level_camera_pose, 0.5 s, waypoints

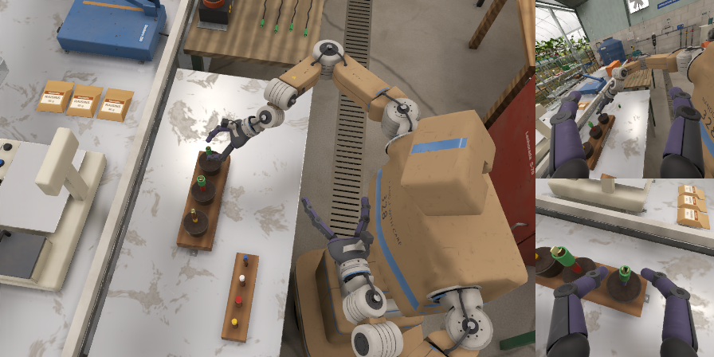R -134 1222 750, -78 62 -9, -12 0 99, 48, tips 0 -33 146, 0 32 147. L 190 925 430, -16 7 98, 96 25 14, 126, tips 0 75 146, 0 -74 147. Base. Camera 1387, 3 88 47, 100 -4 0
R467805438422562491488500599048t500500500i500500500 L547731357484507598596525514126t500500500i500500500 B500500500

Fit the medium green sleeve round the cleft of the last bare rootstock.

R479795450426567499499501600049i500502500 L548731357
